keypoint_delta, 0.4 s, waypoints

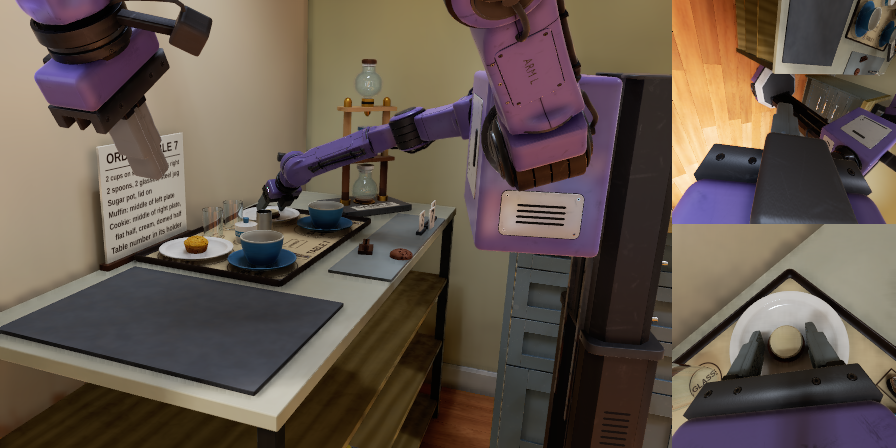R -182 422 1718, -41 67 62, 84 0 55, 58. L -172 96 553, 15 85 51, 35 -53 77, 0. Base. Camera 464, 1 26 96, 100 -2 0

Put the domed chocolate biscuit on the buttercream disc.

R513423474515510506526517487 L500500500501498504498502497 B500500500
